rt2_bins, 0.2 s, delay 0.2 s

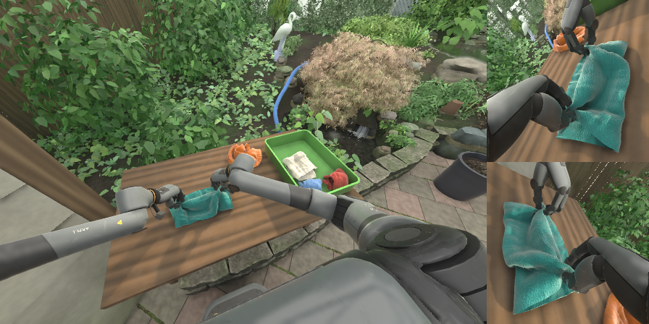R 549 -69 50, -1 0 -100, 70 71 -1, 1, tips 17 45 120, 25 61 124, 6 63 124, -14 58 121. L 539 125 50, 0 0 -100, -73 68 0, 2, tips 20 -40 122, 25 -60 124, 6 -58 124, -13 -53 121. Base. Camera 125 -26 681, 64 -23 -73, -33 -94 0

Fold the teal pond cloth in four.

0 132 128 123 128 128 128 255 128 128 128 128 128 128 128 128 128 128 128 128 131 128 123 128 128 128 255 128 128 128 128 128 128 128 128 128 128 128 128 128 128 128
